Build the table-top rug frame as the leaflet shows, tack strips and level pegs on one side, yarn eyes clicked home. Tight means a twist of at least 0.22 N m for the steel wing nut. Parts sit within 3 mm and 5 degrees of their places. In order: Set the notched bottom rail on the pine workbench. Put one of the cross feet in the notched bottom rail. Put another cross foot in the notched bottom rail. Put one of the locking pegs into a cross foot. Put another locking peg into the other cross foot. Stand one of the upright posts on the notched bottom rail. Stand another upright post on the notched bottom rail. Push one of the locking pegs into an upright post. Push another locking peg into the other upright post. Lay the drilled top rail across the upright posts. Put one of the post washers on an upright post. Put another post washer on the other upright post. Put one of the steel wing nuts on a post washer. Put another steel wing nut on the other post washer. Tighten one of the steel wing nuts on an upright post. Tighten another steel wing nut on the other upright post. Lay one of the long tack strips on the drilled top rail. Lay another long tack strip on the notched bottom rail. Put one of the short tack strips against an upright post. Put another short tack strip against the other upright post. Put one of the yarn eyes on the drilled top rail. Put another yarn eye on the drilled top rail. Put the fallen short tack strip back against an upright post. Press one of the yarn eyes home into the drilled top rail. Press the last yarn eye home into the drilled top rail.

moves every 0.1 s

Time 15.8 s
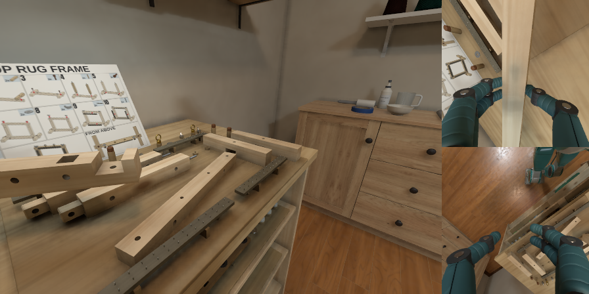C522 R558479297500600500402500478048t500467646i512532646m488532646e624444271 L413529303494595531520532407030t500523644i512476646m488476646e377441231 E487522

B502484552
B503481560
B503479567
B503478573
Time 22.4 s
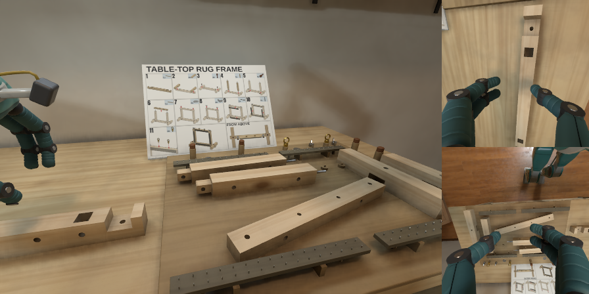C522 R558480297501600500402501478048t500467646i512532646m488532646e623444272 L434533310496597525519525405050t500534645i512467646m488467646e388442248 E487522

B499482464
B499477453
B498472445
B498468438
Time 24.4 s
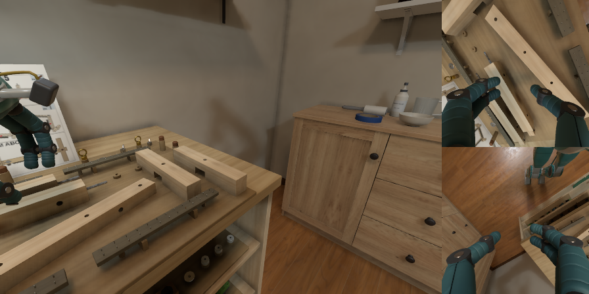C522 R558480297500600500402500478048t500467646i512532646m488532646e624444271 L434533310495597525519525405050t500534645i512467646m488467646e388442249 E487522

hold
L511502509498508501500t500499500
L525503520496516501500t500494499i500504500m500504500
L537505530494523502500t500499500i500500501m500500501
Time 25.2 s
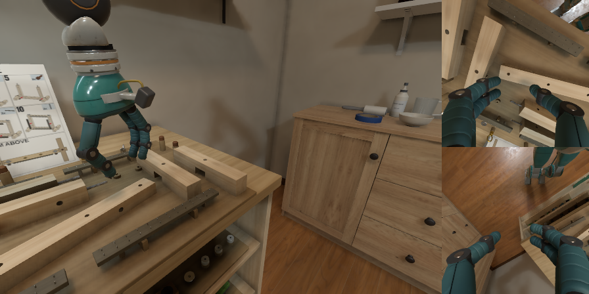C522 R558480297501600500402501478048t500467646i512532646m488532646e624444271 L459537329502599511464511407048t500532645i512468647m488468647e411452270 E487522

L543505535494529502500e559526526
L537505531495525502500e558526520
L530503526496521502500
L519504515497513501500
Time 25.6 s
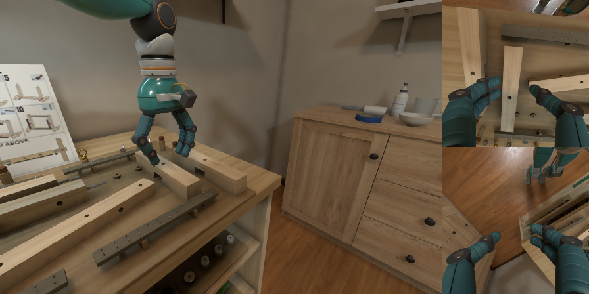C522 R558480297500600500402500478048t500467646i512532646m488532646e624444271 L477539342501600500430501428048t500532645i512468647m488468647e437463279 E487522

hold
L499499502
L498500501501500500500
L499501501
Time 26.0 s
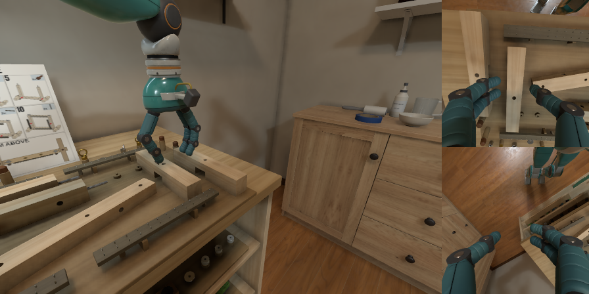C522 R558480297500600500402500478048t500467646i512532646m488532646e624444271 L477539343501600500429501430048t500532645i512468647m488468647e441465279 E487522

L500506500
L501512500
L501516500
L500517500
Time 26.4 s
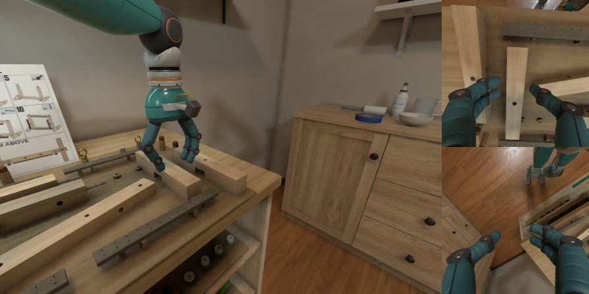C522 R558480297500600500402500478048t500467646i512532646m488532646e624444271 L477545343501600500429501429048t500532645i512468647m488468647e441468279 E487522

L500515500
L500513500
L500510500
L500507500
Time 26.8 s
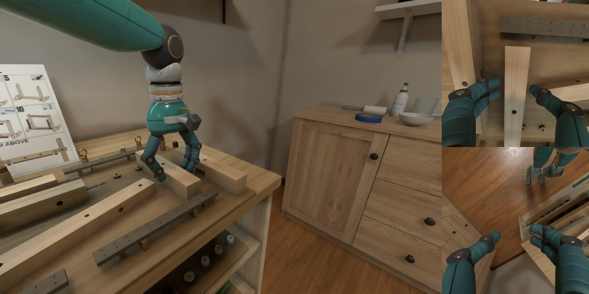C522 R558480297500600500402500478048t500467646i512532646m488532646e624444271 L477550343501600501429501429048t500532645i512468647m488468647e442471279 E487522

L500504500
hold
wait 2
Lt500494501i500507500m500507500
Lt500489501i500513500m500513500
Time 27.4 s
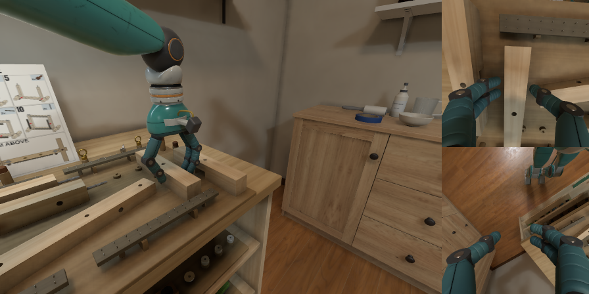C522 R558480297500600500402500478048t500467646i512532646m488532646e624444271 L477551343501600501429501429045t500531645i512469647m488469647e442472279 E487522

Lt500488500i500513500m500513500
Lt500490497i500508498m500508498
Lt500474488i500519492m500519492
Lt500459476i500531485m500531485
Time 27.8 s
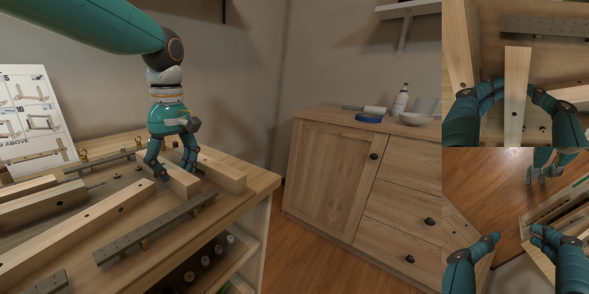C522 R558480297500600500402500478048t500467646i512532646m488532646e624444271 L477550343501600501429501429032t500525646i512477647m488477647e442472279 E487522

R496504503500499500500 L500498500t500456471i500536482m500536482
R488513511500497500500 L500495500t500456471i500538481m500538481
R478523520500494500500 L500490500
R469531527500491500500 L500482500
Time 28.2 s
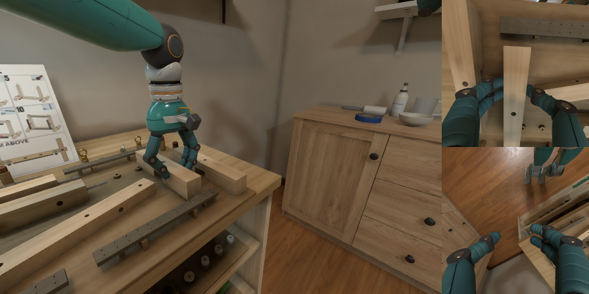C522 R552485301500600500404500474048t500467646i512532646m488532646e620447277 L477549343501600500429501429029t500522644i512477646m488477646e442471279 E487522

R464537531500490500500 L498474498500496500500e493480500
R462539532500490500500 L493472493500489500500e484474498
R463538532501490500500 L488476487500481500500
R463539532501489500500 L483485481500473500500
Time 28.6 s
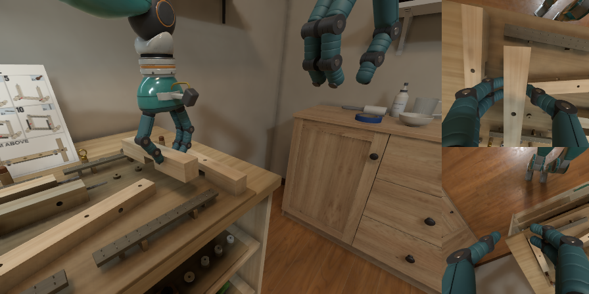C522 R537501315501600499409500460048t500467646i512532646m488532646e606457292 L475538340501600501441501419029t500522644i512477646m488477646e434461278 E487522

R462539533501489500500 L481490478500469500500
R462538533501490500500 L480493477499468500500
R463538533501490501500 L481493477499467500500e474480489
R463538533501489501500 L481493477500467500500e476479488
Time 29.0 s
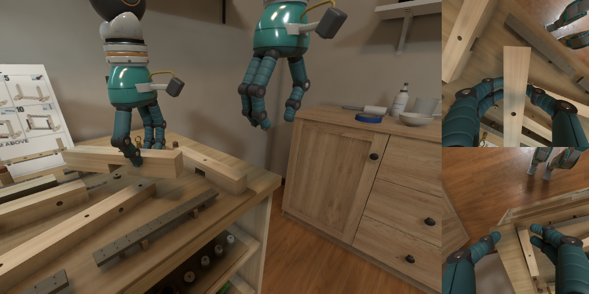C522 R520518329500600499416500446048t500467646i512532646m488532646e589467301 L466534330501600500485501401029t500522644i512477646m488477646e421453274 E487522

R464538532501489500500 L481493478500467500500e476482487
R463538533501490500500 L480493478500467500500e477483486
R465536531501491500500 L481494479499469501500e481485487
R471529526501492501500 L485494482499474500500e485487488
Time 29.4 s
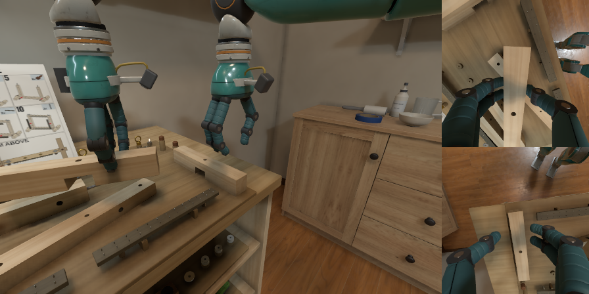C522 R506533342501600499424500435048t500467646i512532646m488532646e568476305 L459532322501600501528501404029t500522644i512477646m488477646e411445268 E487522

R480521519501494501500 L490496487500482500500
R490509510 L495497494500491500500
R498502503501499500500
R501500501 L500500500499500501500
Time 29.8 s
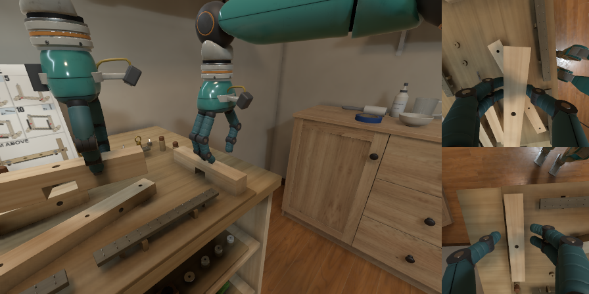C522 R498540348500600500429500430048t500467646i512532646m488532646e559478304 L455530318501600501548500413029t500522644i512477646m488477646e408443265 E487522

L501500500
hold
R500503500
R499511500499500501500
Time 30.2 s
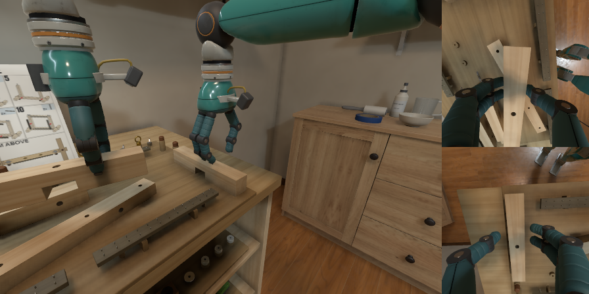C522 R498541348500600500429500429048t500467646i512532646m488532646e559478304 L455531318500600500548500412029t500522644i512477646m488477646e408443266 E487522

R499518500499500502500
R500520499
R499517499
R499513499
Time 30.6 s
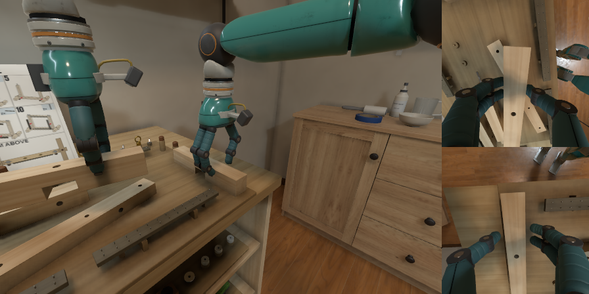C522 R498548348498600499429498430048t500467646i512532646m488532646e559483304 L455531318500600500548500412029t500522644i512477646m488477646e408443266 E487522

R500508500
hold
hold
hold
Rt500507500i500494500m500494500
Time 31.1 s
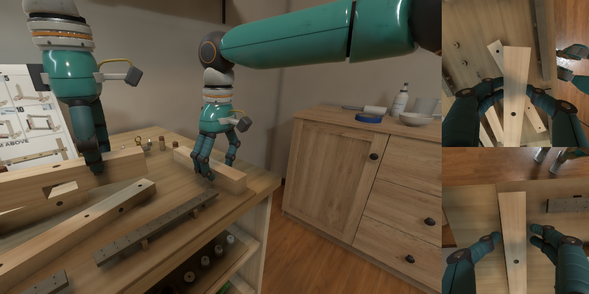C522 R498551348498600499429498430048t500467646i512532646m488532646e559484303 L455531318500600500548500412029t500522644i512477646m488477646e408443266 E487522

Rt500512500i500488500m500488500
Rt500512500i500488500m500488500 Lt500457473i500538480m500539480
Rt500503499i500498500m500498500
Rt500518493i500488496m500488496
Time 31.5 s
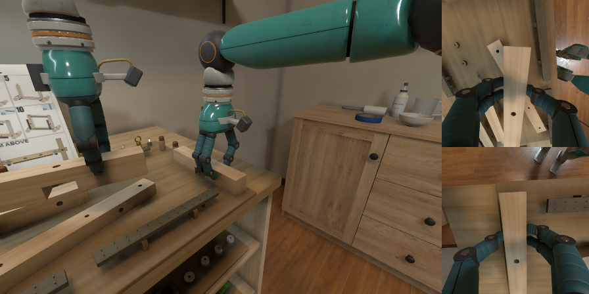C522 R498551348498600499429498430033t500475646i512524647m488524647e559484303 L455531318500600500548500412029t500522645i512477646m488477646e408443266 E487522

Rt500535481i500474489m500474489
Rt500544472i500465483m500465483
Rt500542473i500465483
R500498500t500543473i500462482m500463482 L500498500500496500500
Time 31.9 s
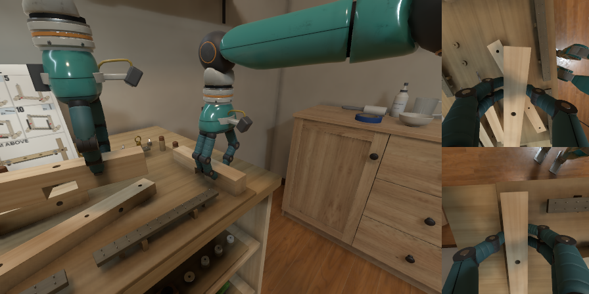C522 R498551348498600499429498430029t500478644i512524646m488524646e559484303 L455531318500600500548500412029t500523645i512477646m488477646e408443266 E487522

R500495500t500542473 L500494500501487498500
R500488500i500462481 L499489500502477497500
R500478500e502485503 L499486500502470497500
R502471501500506500500e505482503 L499485499502468497500
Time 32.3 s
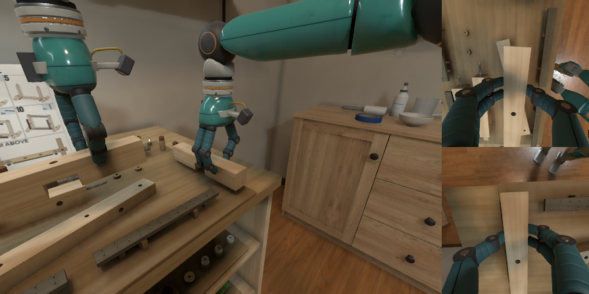C522 R498546348498600499429498430029t500478644i512524646m488524646e559481304 L455527318504600503573500431029t500523645i512477646m488477646e406440263 E487522

R508473502499518501500e511487503 L500487499502471497500
R513480503499529502500e516492502 L500491500501478497500
R515487503500534502500e518496500 L500495500500489499500
R515491504500536502500e517498499 L500497500500497500500
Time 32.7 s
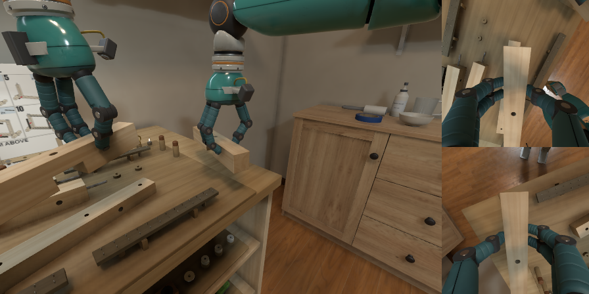C522 R502537349497600499411497455029t500478644i512524646m488524646e565476305 L454522318506600507590497457029t500523645i512477646m488477646e405436261 E487522

R515496503499536503500e516500499
R515496503499536503500e517500499
R515494503499536502500e516498498
R516495503498536502500e515499498
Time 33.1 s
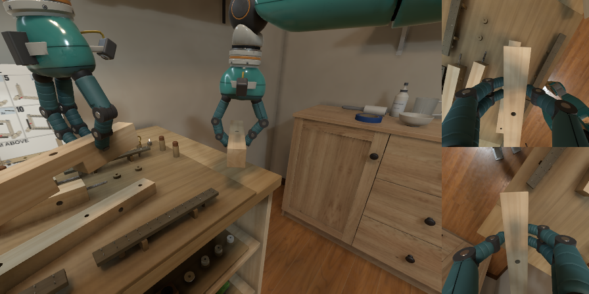C522 R509534351493600500401493508029t500478644i512524646m488524646e572476304 L454522318506600507591498458029t500523645i512477646m488477646e405436261 E487522

R515495503498536502500e515499498
R515495503498536502500
R515494503499535502500
R515493503499536502500t500542474m500462481
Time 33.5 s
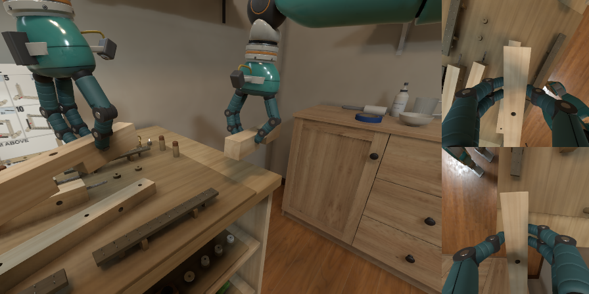C522 R516532352490599501423492563029t500478644i512524646m488524646e579476303 L454522318506600507591498458029t500523645i512477646m488477646e405436261 E487522

R515495503498536502500
R516495503498536502500
R515494503498536502500e514496496
R515494503497536503500e514495496
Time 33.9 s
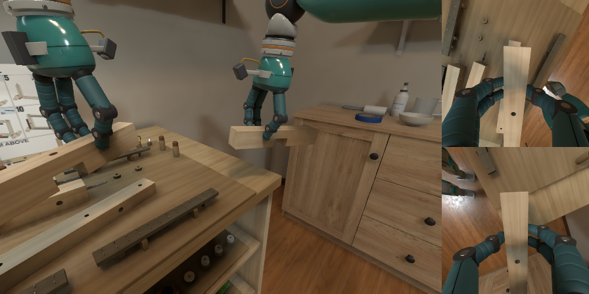C522 R523530354488599503468493594029t500478644i512524646m488524646e585476301 L454522318506600507591498458029t500523645i512477646m488477646e405436261 E487522

R515494503497535503500
R515495503498535503500
R515494503498536503500
R515494503497536503500
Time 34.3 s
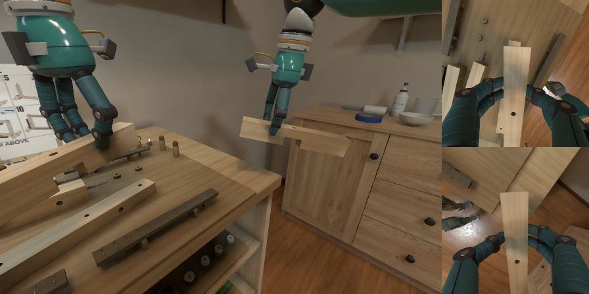C522 R529527355486599506521497598029t500478644i512524646m488524646e591475299 L454522318506600507591498458029t500523645i512477646m488477646e405436261 E487522

R515494503497536503500
R515495503497536503500
R516494503497536503500e512495495
R515494503497536503500e512494495
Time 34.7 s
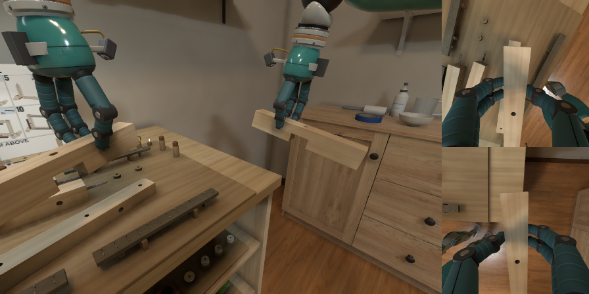C522 R536525356485598509568504573029t500478644i512524646m488524646e596474297 L454522318506600507591498458029t500523645i512477646m488477646e405436261 E487522

R515494503497535504500e511496495
R514494502497533504500e510498495
R512495502497528503500e508497495
R508498501498520502500
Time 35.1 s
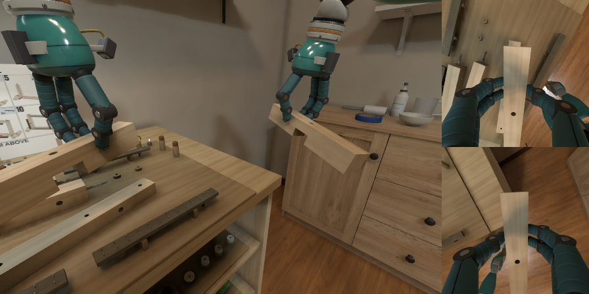C522 R542523358484598511594511532029t500478644i512524646m488524646e601473295 L454522318506600507591498458029t500523645i512477646m488477646e405436261 E487522

R504498501499510501500
hold
R500499500
R500499500500500500500
hold
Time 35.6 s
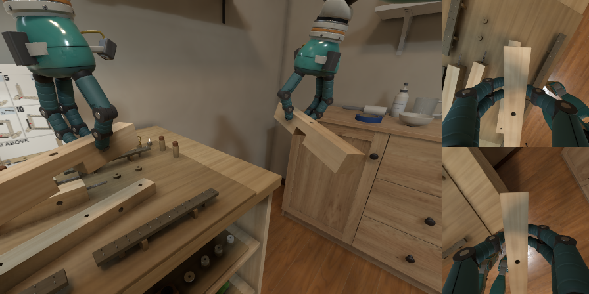C522 R543523358484598512596512524029t500478644i512524646m488524646e601473295 L454522318506600507591498458029t500523645i512477646m488477646e405436261 E487522

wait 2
Rt500541475m500462480 B500502502
Lt500458474i500539480m500539479 B499505504
B499509506
B499512508
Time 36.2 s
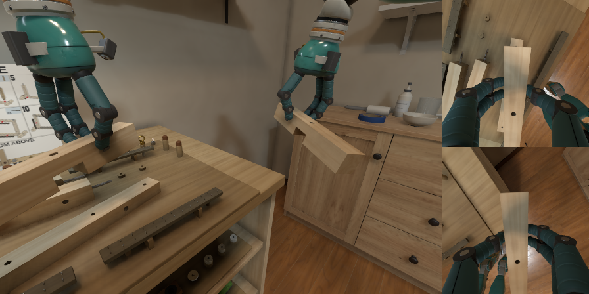C522 R543523358484598512596513524029t500478644i512524646m488524646e601473295 L454522318506600507591498458029t500523645i512477646m488477646e405436261 E487522

B498514510
B498517512
B497519514
B497522516
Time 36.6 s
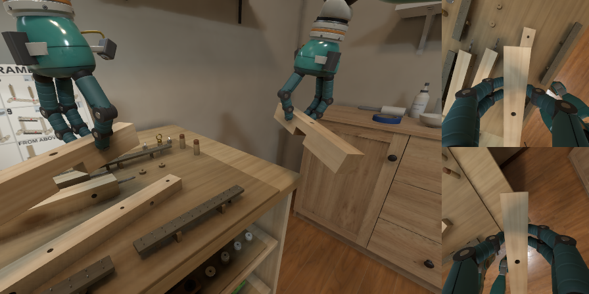C522 R543523358484598512596513524029t500478644i512524646m488524646e601473295 L454522318506600507591498458029t500523645i512477646m488477646e405436261 E487522

B497525517
B496527519
B496529521
B496531522
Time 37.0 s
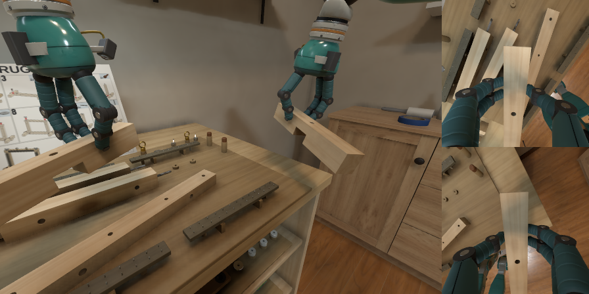C522 R543523358484598512596512524029t500478644i512524646m488524646e599473295 L454523318506600507591498458029t500523645i512477646m488477646e403436260 E487522

B495532523
B495534524
B495536525
B495537527
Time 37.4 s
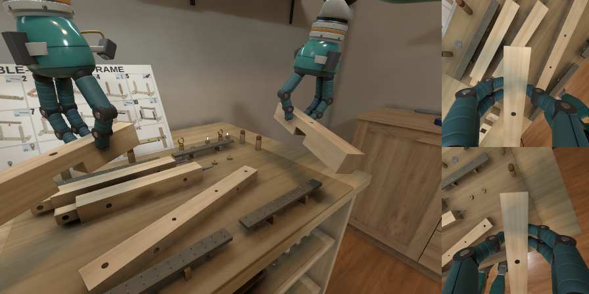C522 R543523358484598512596513524029t500478644i512524646m488524646e601473295 L454522318506600507591498458029t500523645i512477646m488477646e405436261 E487522

B494537527
B494538527
B494539528
B494539528
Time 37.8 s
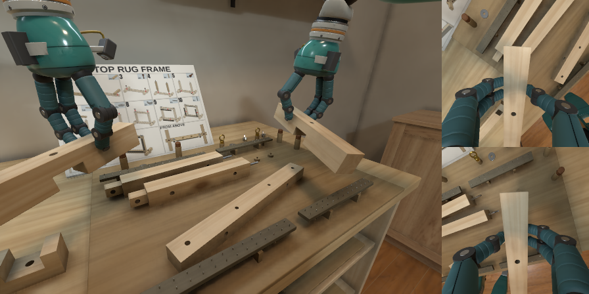C522 R543523358484598512596512524029t500478644i512524646m488524646e601473295 L454522318506600507591498458029t500523645i512477646m488477646e405436261 E487522

B494539528
B495539528
B495539528
Rt500541476i500462480 B494538527
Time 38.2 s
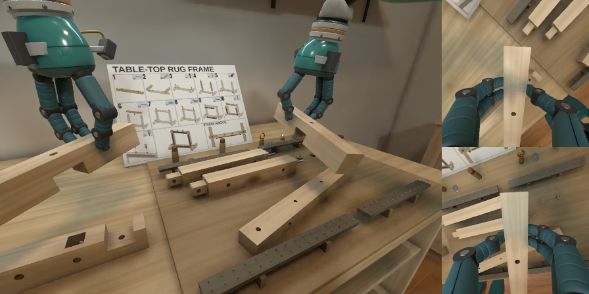C522 R543523358484598512596512524029t500478644i512524646m488524646e598473295 L454522318506600507591498458029t500523645i512477646m488477646e402436259 E487522

B494537527
B495536526
B495535525
B495533523
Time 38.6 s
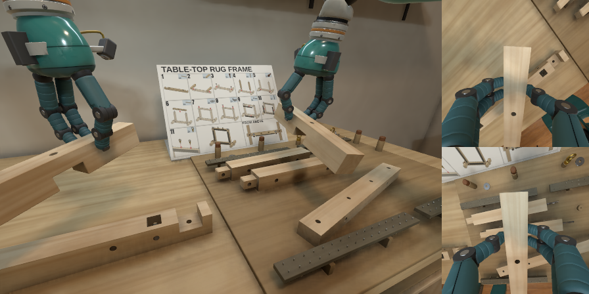C522 R543523358484598512596512524029t500478644i512524646m488524646e601472295 L454522318506600507591497458029t500523645i512477646m488477646e405436261 E487522

B496531522
B496529521
B496527520
B497525518
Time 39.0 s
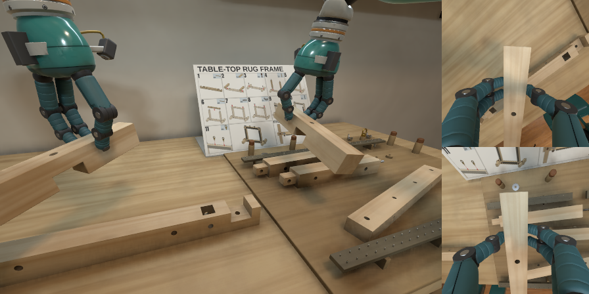C522 R543523358485598512596512524029t500478644i512524646m488524646e601472295 L454522318506600507591497458029t500523645i512477646m488477646e405436261 E487522

B497523516
B497520514
B498518513
B498515511
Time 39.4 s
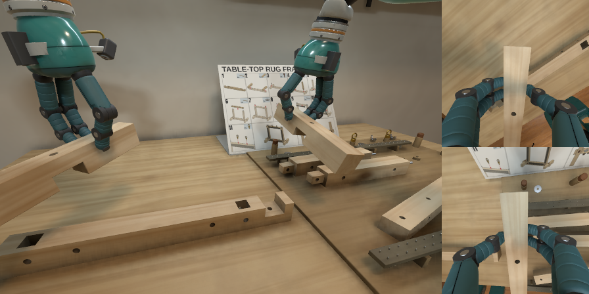C522 R543523358485598512596512524029t500478644i512524646m488524646e600473295 L454522318506600507591497458029t500523645i512477646m488477646e404436260 E487522

B498512509
B499509506
B500506504
hold
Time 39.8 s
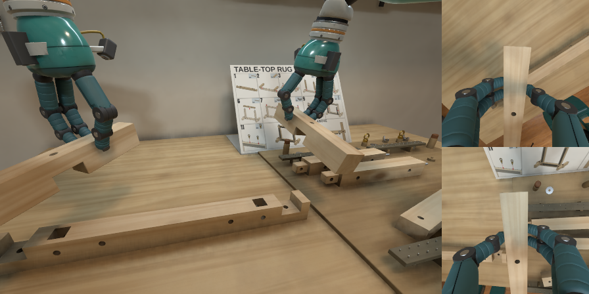C522 R543523358485598512596512524029t500478644i512524646m488524646e601473295 L454522318506600507591497458029t500523645i512477646m488477646e405436261 E487522

hold
hold
hold
hold
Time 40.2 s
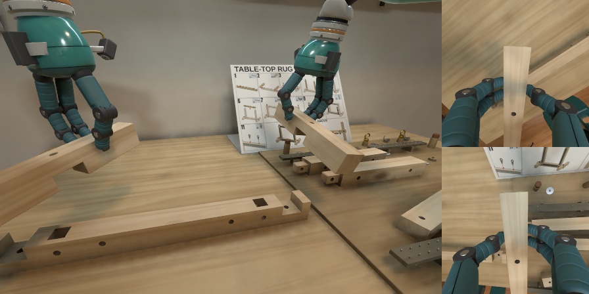C522 R543523358484598512596512524029t500478644i512524646m488524646e601473295 L454522318506600507591498458029t500523645i512477646m488477646e405436261 E487522

R499500498 L497501499500498500500
R494505490 L486508496500490499500
R487511480500500499500 L472516491501480498500
R481516471t500541477i500462480m500461479 L461523488502472497500
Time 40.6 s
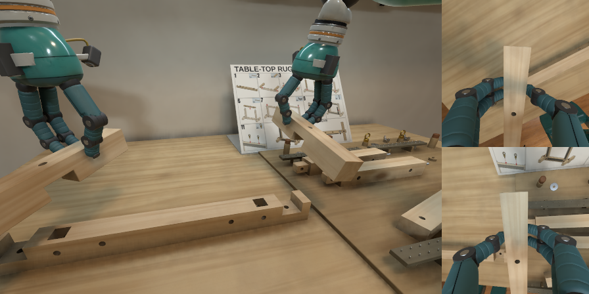C522 R540525354485598512596512524029t500478644i512524646m488524646e602474294 L448526316506599508596496472029t500523645i512477646m488477646e400437258 E487522

R478519466499500499500 L456526486502468496500t500458475i500539479m500539478
R479520464498500499500 L459524487502470496500e477504480
R479520465499500499500 L467519490502475497500e484502484
R481517470499500499500 L481511494501485499500
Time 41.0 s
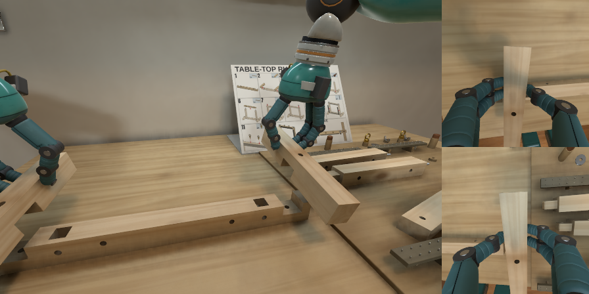C522 R531534339487598511597510523029t500477645i512523646m488523646e603478293 L431536311507599515598491515029t500523645i512477646m488477646e390439250 E487522

R484513475
R492508485
hold
R500500500
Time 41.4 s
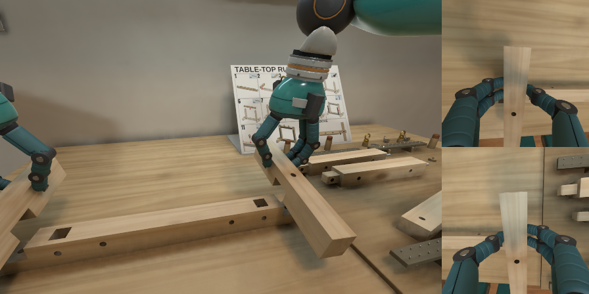C522 R527538332487599511597510523029t500477645i512523646m488523646e602481293 L430538311506599515598491520029t500523645i512477646m488477646e390440249 E487522

hold
R500500500 L500500500
R501504500499500501500 L499505499499500498500
R502508500 L499509499499500497500
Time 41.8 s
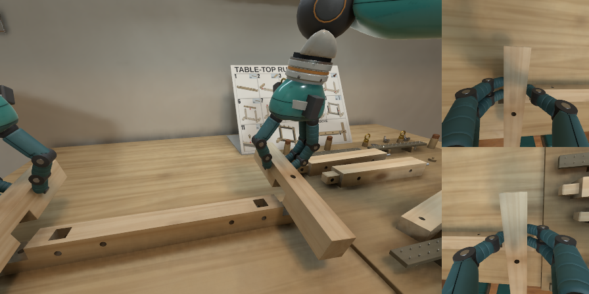C522 R527539332487599510597511523029t500477645i512523646m488523646e602481293 L430539311507599515598490520029t500523645i512477646m488477646e390441249 E487522

R502509500499500501500 L499510500
R501507500 L500507500500500499500
R500504501 L500504501
R499501503499500500500 L500501503
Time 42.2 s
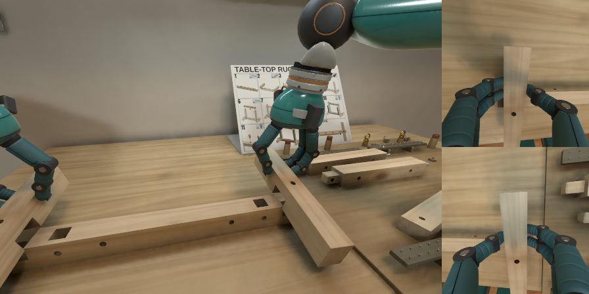C522 R527542332486599509597512523029t500477645i512523646m488523646e603483293 L429542311509599514597488520029t500523645i512477646m488477646e389443250 E487522

R499502504496500499500 L499502504496500499500
R499504504493500498500 L499504504492500498500
R499507504491500498500 L499507504491500498500
R499508503491500498500 L500508503492500498500
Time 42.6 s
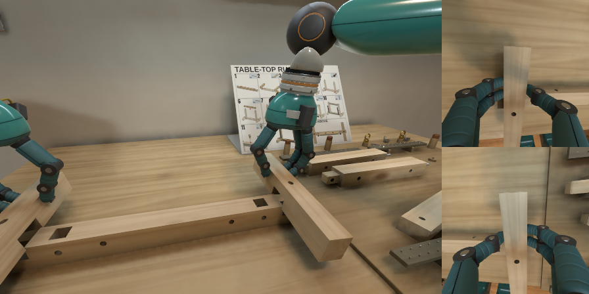C522 R527544333488599500597512522029t500477645i512523646m488523646e599484295 L429544312511599505597488521029t500523645i512477646m488477646e391447253 E487522

R500508501494500499500 L500508501494500499500
R500506500497500499500 L500506500496500499500
R500504500 L501503500
R500501500
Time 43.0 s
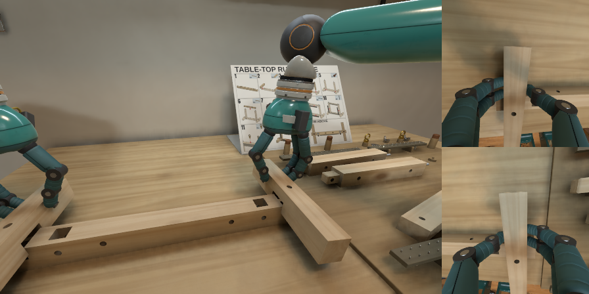C522 R527547334489599494597512521029t500477645i512523646m488523646e596486296 L429547312513599499597488521029t500523645i512477646m488477646e392450256 E487522

hold
hold
R500499500499500500500
hold
R500501500 L499501500
